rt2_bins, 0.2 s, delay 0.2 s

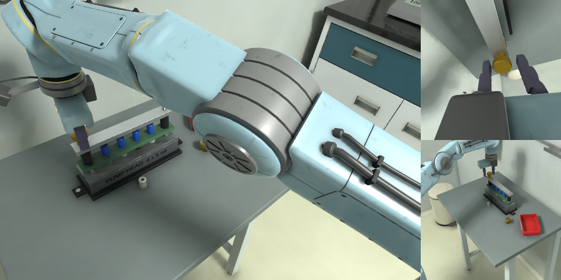R 742 231 151, 2 0 -100, -98 18 -2, 41. Camera 297 335 527, 50 -52 -69, -65 -75 8

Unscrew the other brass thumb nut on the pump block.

0 124 125 128 129 129 53 175
